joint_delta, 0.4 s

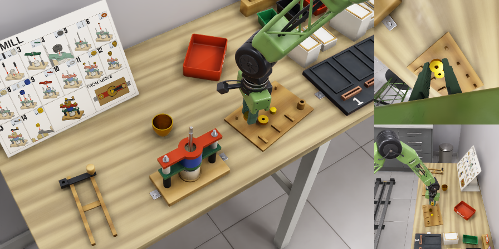R joints 8 46 106 0 28 -55, 837 -106 40, 0 0 -100, 74 -68 0, 26. Torso joints 664. Base. Camera 576 704 1099, 30 -53 -79, -87 -50 1

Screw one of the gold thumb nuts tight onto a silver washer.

R477474491499535244494 B500500500
